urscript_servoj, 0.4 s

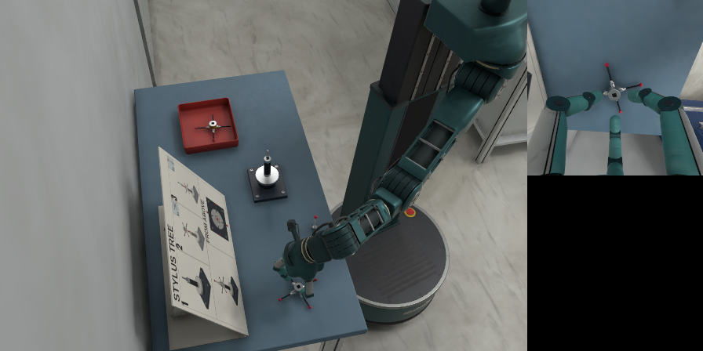R joints 70 56 58 -35 -92 -127, 223 -575 64, 0 0 -100, 67 75 0, 44, tips 0 -30 152, 26 15 152, -26 15 152. Torso joints 604. Base. Camera 664 -918 1254, -52 28 -81, 46 89 1
servoj([1.2198, 0.9819, 1.0189, -0.6053, -1.6135, -2.2123])
rq_move(178)
set_thumb([0.000, -0.030, 0.152])
set_index([0.026, 0.015, 0.152])
set_middle([-0.026, 0.015, 0.152])
set_torso([0.604])
set_base([0.000, 0.000, 0.0000])

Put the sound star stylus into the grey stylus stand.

servoj([1.2206, 0.9562, 0.9529, -0.6078, -1.5424, -2.1541])
set_thumb([0.000, -0.031, 0.152])
set_index([0.027, 0.015, 0.152])
set_middle([-0.026, 0.016, 0.152])
set_base([0.000, 0.000, -0.0002])
